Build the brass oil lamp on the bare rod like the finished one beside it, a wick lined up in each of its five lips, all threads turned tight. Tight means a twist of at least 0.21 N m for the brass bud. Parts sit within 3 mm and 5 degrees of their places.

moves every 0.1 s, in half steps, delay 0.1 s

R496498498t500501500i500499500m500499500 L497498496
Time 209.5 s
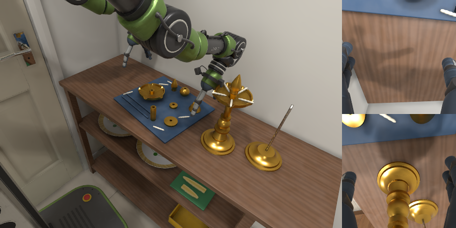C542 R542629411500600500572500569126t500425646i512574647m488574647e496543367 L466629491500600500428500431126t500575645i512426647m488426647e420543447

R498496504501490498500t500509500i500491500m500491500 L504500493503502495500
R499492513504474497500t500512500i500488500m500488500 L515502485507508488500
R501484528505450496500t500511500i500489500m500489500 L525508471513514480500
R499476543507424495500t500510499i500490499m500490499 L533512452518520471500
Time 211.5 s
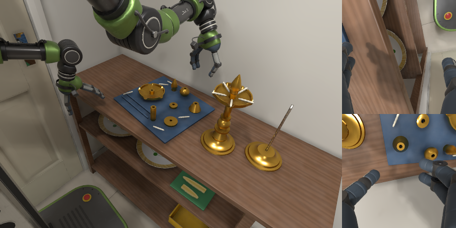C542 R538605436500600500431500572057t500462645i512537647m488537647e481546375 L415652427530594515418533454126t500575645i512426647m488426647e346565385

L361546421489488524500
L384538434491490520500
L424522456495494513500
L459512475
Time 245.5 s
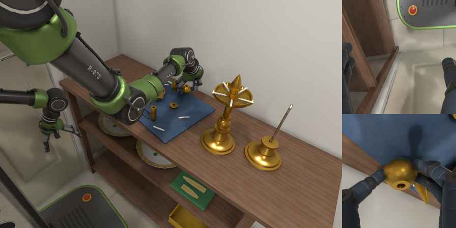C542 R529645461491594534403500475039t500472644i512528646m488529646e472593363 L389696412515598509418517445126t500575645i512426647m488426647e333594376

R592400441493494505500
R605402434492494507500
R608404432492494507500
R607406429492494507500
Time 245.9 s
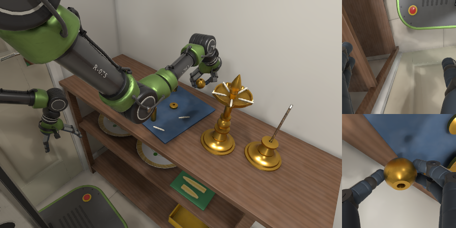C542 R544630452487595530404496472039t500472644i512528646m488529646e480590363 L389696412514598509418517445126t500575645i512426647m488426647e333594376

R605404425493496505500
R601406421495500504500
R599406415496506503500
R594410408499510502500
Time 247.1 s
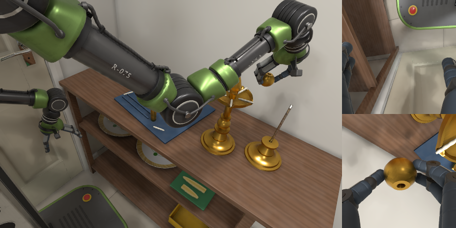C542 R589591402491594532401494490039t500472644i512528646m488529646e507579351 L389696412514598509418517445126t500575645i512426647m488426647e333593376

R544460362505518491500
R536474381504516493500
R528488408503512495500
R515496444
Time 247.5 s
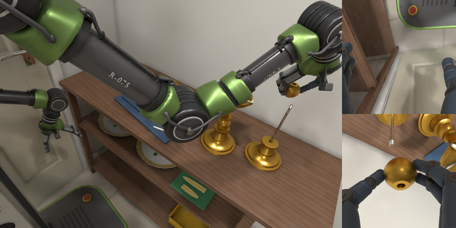C542 R597585380499594535400499500039t500472644i512528646m488529646e510580341 L389696412514598510418517445126t500575645i512426647m488426647e333593376

hold
hold
hold
hold
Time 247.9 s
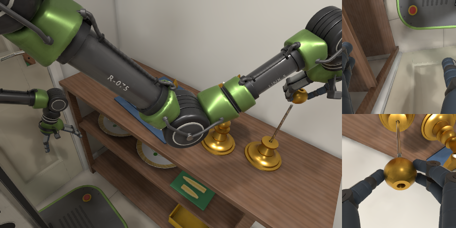C542 R599586375500593536400500502039t500472644i512528646m488529646e510580338 L389696412514599509418517445126t500575645i512426647m488426647e333594376

hold
R496494500
R495494502
hold
R495494502
hold
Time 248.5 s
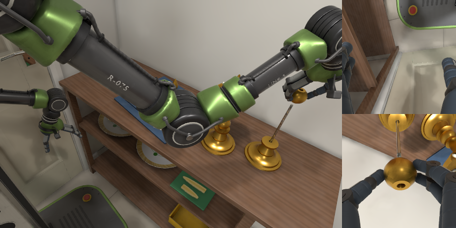C542 R598586375500593536400500502039t500472644i512528646m488529646e510580338 L389696412514598510418517445126t500575645i512426647m488426647e333594376

hold
R496502500497500501500
R496510503494500503500
R496518503
R496520503
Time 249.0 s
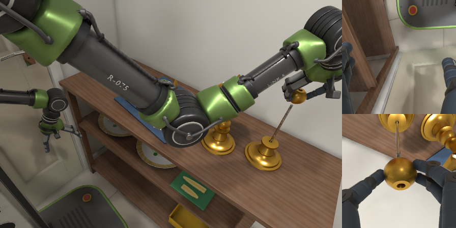C542 R598587376500594534400499502039t500472644i512528646m488529646e510580338 L389696412514598510418517445126t500575645i512426647m488426647e333594376

R497520501
R496522500
R498536499
R496556498
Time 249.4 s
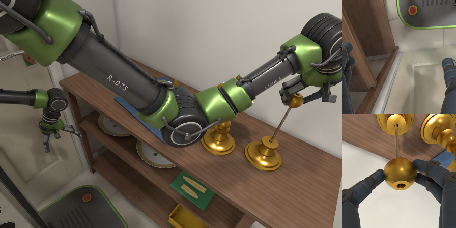C542 R598591376499594533400498502039t500472644i512528646m488529646e509581338 L389696412514599509418517445126t500575645i512426647m488426647e333594376

R496574498t500528489i500475491m500474491
R496582498503500499500
R496588500
R496588500
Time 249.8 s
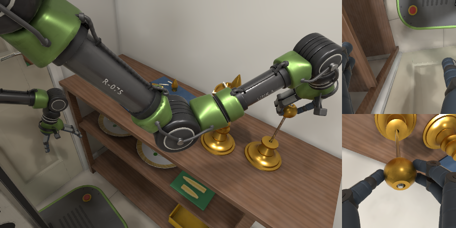C542 R598602376499594533400498502039t500472644i512527646m488529646e505585337 L389696412514599510418517445126t500575645i512426647m488426647e333594376

R496588500
R496586498
R496584498
R496580500
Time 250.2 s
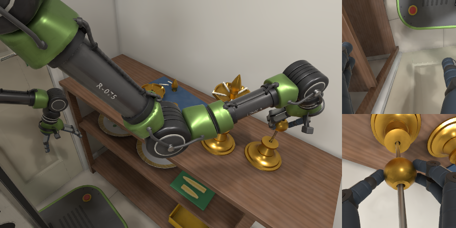C542 R598618376499594534400498502039t500472644i512527646m488529646e501588336 L389696412514598510418517445126t500575645i512426647m488426647e333594376

R496564500
R496544500
R496522500
hold
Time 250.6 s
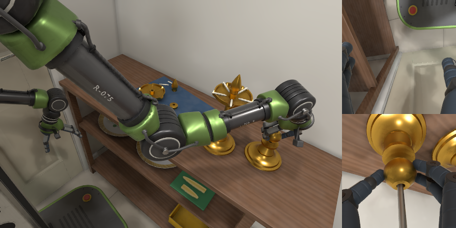C542 R598630376499594534400498502039t500472644i512527646m488529646e499590335 L389696412514599510418517445126t500575645i512426647m488426647e333594376

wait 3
R497496501t500515496i500487497m500487497
Rt500501500i500499500m500499500
R497496501500498500500t500499500i500501500m500501500
Rt500498500i500503500m500503500
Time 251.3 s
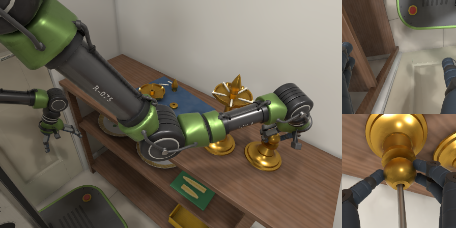C542 R598632376499594534400498502041t500471645i512528647m488530646e498590335 L389696412514598510418517445126t500575645i512426647m488426647e333594376

Rt500497500i500504500m500503500
R497494496t500493500i500508500m500507500
R497476485502502501500t500492500m500505500
R496448477502506501500t500495501
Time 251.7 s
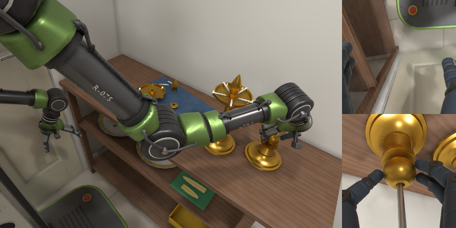C542 R598632376498594534400498501049t500467645i512532647m488534647e499590335 L389696412514598509418517445126t500575645i512426647m488426647e333594376

R497410489500516504500
R498384517496524507500
R498388565490532510500
R497416610483534511500
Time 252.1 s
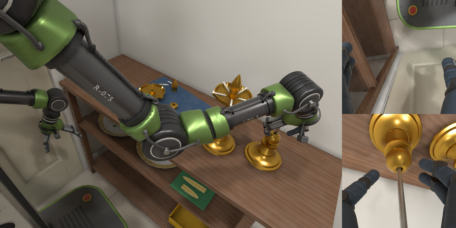C542 R598620374499594534400496508058t500462646i512537647m488537647e500589335 L389696412514598510418517445126t500575645i512426647m488426647e333594376

R486456643475534512500
R470486655471530511500
R445504650470522509500
R420506637472516505500
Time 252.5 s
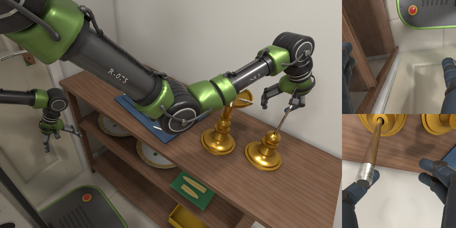C542 R596610395498597523404492528058t500462646i512537647m488537647e506580350 L389696412514599509418517445126t500575645i512426647m488426647e334594376

R394506618478510502500
R377504604482506499500
R365506588488502498500
R357510577491498495500
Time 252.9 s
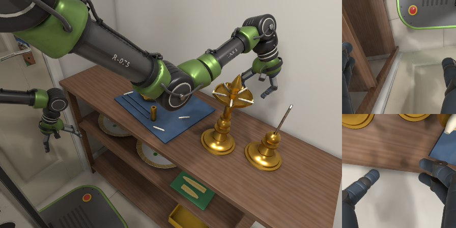C542 R581612415498600509407494536058t500462646i512537647m488537647e501577364 L389696412514598509418517445126t500575645i512426647m488426647e333593376

R354522566497492496500
R353532561502488496500
R355544553509484496500
R357556545515480497500
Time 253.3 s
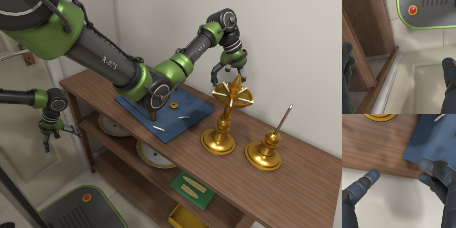C542 R557615428500600506406498534058t500462646i512537647m488537647e487584367 L389696412514598509418517445126t500575645i512426647m488426647e333594376

R361568538522476498500
R363576530526472498500
R367584525531468501500
R375586520533466502500
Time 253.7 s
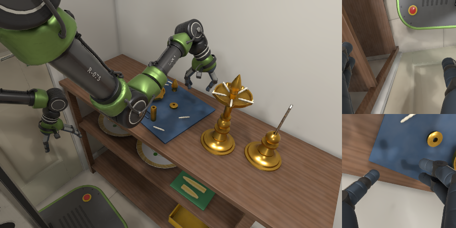C542 R534625435501599516402498521058t500462646i512537647m488537647e472594359 L389696412515598509418517445126t500575645i512426647m488426647e333594376

R397582514528470504500
R424570509521476503500
R457546504514486503500
hold
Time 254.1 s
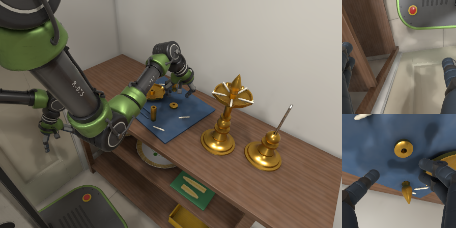C542 R515639438496595531400495503058t500462646i512537647m488537647e461601346 L389696412515598509418517445126t500575645i512426647m488426647e334594376

hold
hold
hold
hold
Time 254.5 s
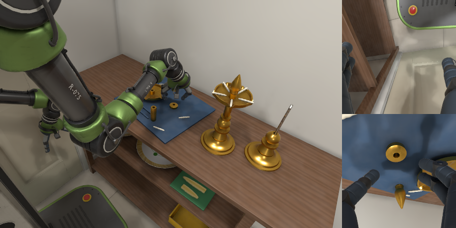C542 R513642439494594534400493500058t500462646i512537647m488537647e460602344 L389696412515598509418517445126t500575645i512426647m488426647e334594376

hold
R502500496
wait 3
R499516497t500503500i500497500m500497500
R499532497t500504499
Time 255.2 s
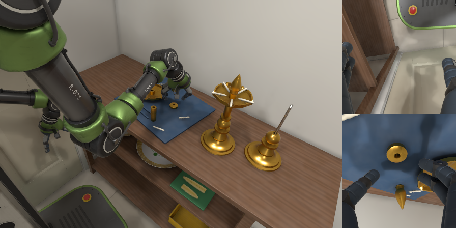C542 R513642439494594534400493500058t500462646i512537647m488537647e460602344 L389696412515598509418517445126t500575645i512426647m488426647e334594376

R499546497t500514497i500489498m500489498
R501550498t500504500i500497500m500497500
R501544498t500512498i500490499m500490499
R499536497t500495501i500502501m500503501
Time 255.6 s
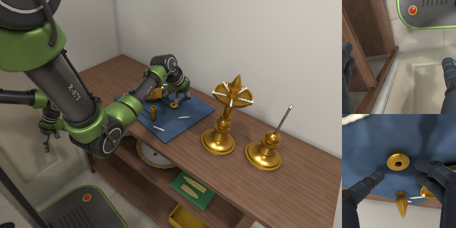C542 R513648439494594534400493500042t500471644i512530646m488530646e460602343 L389696412515598509418517445126t500575645i512426647m488426647e334594376

R499522497t500495501
hold
Ri500503500
hold
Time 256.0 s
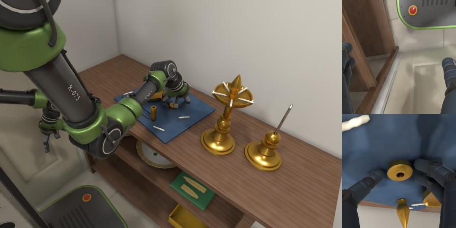C542 R513653438494594535400493500045t500469645i512531647m488532647e459603343 L389696412515598509418517445126t500575645i512426647m488426647e334594376

Rt500497500
hold
Rt500508500i500491500m500492500
Rt500511500i500488500m500488500
Ri500488500m500488500
Rt500505499i500495499m500496499
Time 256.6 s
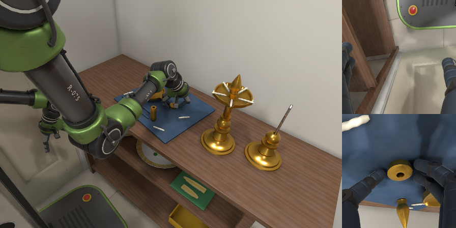C542 R513653438494594535400493500037t500473645i512528647m488527647e459603343 L389696412515598509418517445126t500575645i512426647m488426647e334594376

R501504498t500514494i500488496m500490496
Rt500524489i500481493m500482493
Rt500526487i500478492m500480492
R499502497498498499500t500525488i500475491m500480493
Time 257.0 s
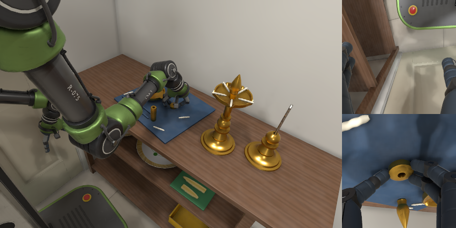C542 R513653438493594535400493500026t500479643i512524646m488521645e459602343 L389696412515598509418517445126t500575645i512426647m488426647e334594376

Rt500524490
hold
hold
hold
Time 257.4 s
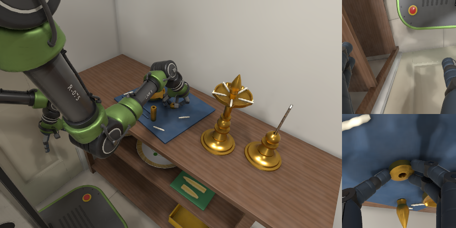C542 R514653438493594534400493499025t500480643i512524646m488521645e460602343 L389696412515598509418517445126t500575645i512426647m488426647e334594376

R499494497
R499478497
R509452496
R528420490496504498500t500518493i500479493m500484494
R551398482492508498500t500515495i500481494m500486495
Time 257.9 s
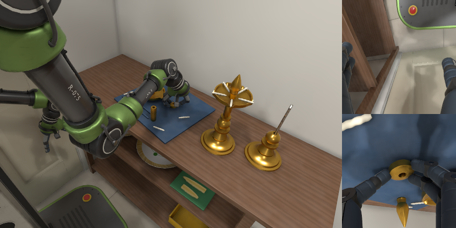C542 R514651438493594534400493499025t500480643i512525646m488521646e460602343 L389696412514598509418517445126t500575645i512426647m488426647e334594376

R573384476488514498500t500518493i500479493m500484494
R586380472488516498500t500521492i500477492m500482493
R594378470485516499500t500524490i500475491m500480492
R598380467487514499500
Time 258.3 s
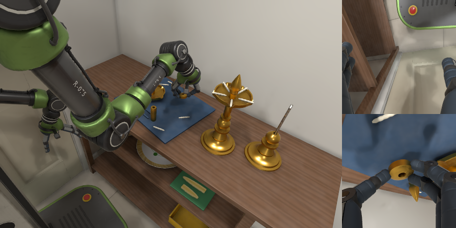C542 R524633435497596529400495506025t500480643i512524646m488520646e465600349 L389696412515598509418517445126t500575645i512426647m488426647e334594376

R600380464487512499500
R602384460488510500500
R602388456491508500500
R605394450495506502500
